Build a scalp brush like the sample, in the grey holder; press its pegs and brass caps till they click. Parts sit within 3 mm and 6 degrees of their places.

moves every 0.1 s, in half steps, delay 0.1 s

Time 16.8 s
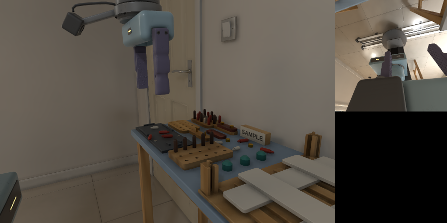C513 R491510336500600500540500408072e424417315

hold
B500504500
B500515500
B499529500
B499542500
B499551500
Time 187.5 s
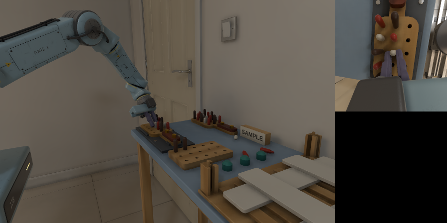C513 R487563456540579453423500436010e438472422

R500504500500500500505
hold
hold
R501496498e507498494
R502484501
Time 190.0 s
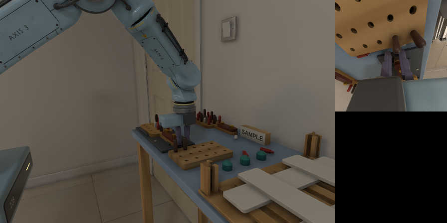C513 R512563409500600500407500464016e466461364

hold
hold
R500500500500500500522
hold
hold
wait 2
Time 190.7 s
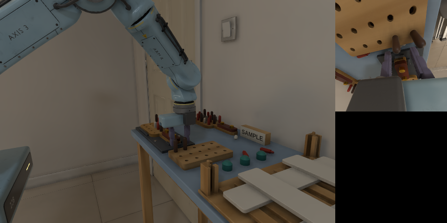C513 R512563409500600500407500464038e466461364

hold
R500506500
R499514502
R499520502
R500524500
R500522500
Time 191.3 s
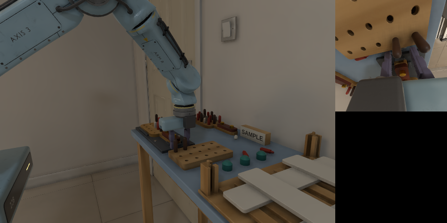C513 R512567409500600500407500464038e467463365

R497516501
R497508501
hold
hold
R500500500500500500463
hold
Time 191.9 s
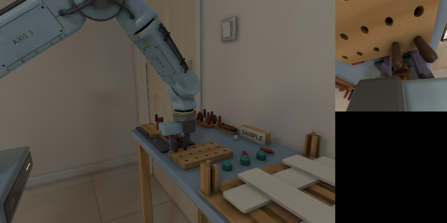C513 R512569409500600500407500464035e468464366

hold
hold
R500498500
R500486500
R500472500500498500500
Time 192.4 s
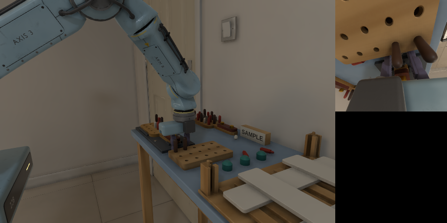C513 R512568409500600500407500464032e467464365

R502462505500490500500
R507462511500480500500
R509478516500472500500e504504495
R510492519500466500500
R512500519500464500500
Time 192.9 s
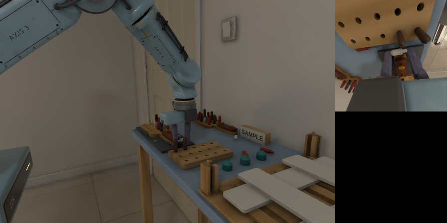C513 R513561412500600500416500446032e466462364

R511500521500462500500
R511502521500462500500
R509502521500462500500
R509500521500462500500
R511498521500462500500
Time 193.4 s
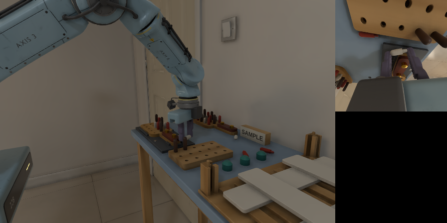C513 R516561417500600500438500422032e469467367

R511500521500462500500
R512502519500462500500
R510500519500464500500e511520506
R509500521500464500500e510520508
R511500521500462500500e507520511
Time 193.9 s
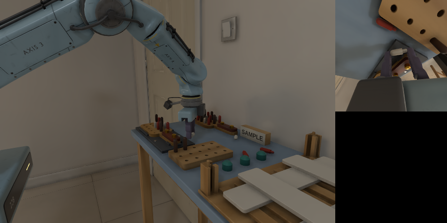C513 R519561423500600500470500405032e471472369

R511500521500462500500e506518513
R509500521500462500500e506518513
R509502521501464498500e506518513
R510512519500468500500
R510522514500472500500
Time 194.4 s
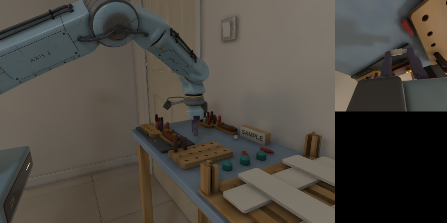C513 R522561429500600500505500400032e473478373

R505530508500482500500
R501534503
R502528501
R500518500
R500506500500498500500
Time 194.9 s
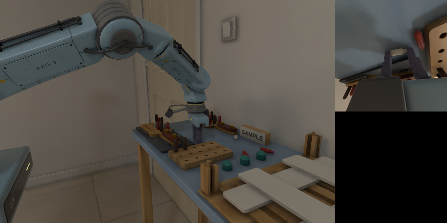C513 R523569430500600500516500401032e474483375

hold
R500502500500500500500
hold
R500502500500500500510
R500502500500500500505
hold
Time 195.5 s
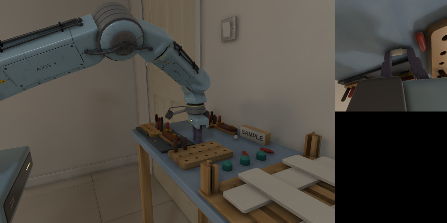C513 R523569430500600500517500401041e474483375

hold
R500498500
R499486502
R499472502500502500500
R502464501500508500500
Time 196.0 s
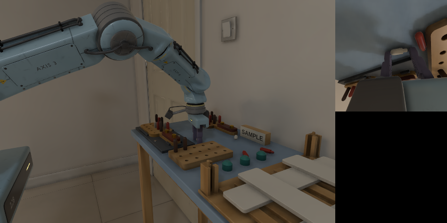C513 R523566430500600500516500401037e474481375

R506464496500516500500
R509476493500526500500
R511492489500534500500
R512502490500538500500e502504494
R513500488500540500500e504504495
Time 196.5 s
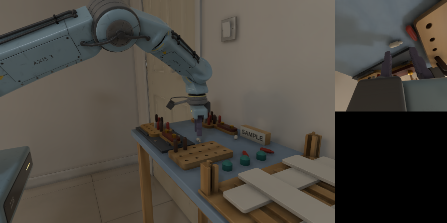C513 R525561429500600500494500400037e473479374

R513500488500538500500e501502496
R511502489500538500500e500502500
R510502491500538500500e500502500
R512500492500536500500
R512500490500536500500
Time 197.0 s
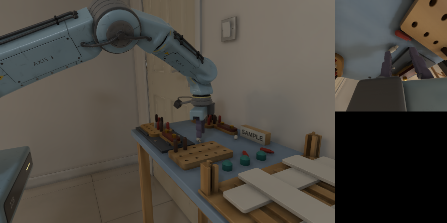C513 R528561425500600500455500411037e473479374

R513500488500538500500
R511500489500538500500
R511500489500538500500
R512500490500538500500
R512500490500536500500
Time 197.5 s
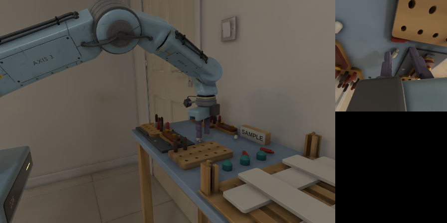C513 R531561423500600500428500430037e473480375

R510504491501532498500
R507508492501526498500
R504514495500514500500
R503516499
R500510500500500500500
